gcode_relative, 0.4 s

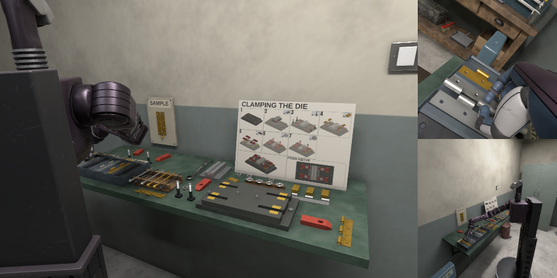R 550 164 53, -15 17 -98, 49 87 8, 0, tips 14 29 91, 16 46 91, 6 37 52, -9 36 47, -18 35 42. Base. Camera -598 -399 469, 96 -1 -29, -2 -100 -5

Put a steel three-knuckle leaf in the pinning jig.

G91 G1 X-0.4 Y-0.4 Z-4.4 A0.0 B0.0 C0.0 S0.5
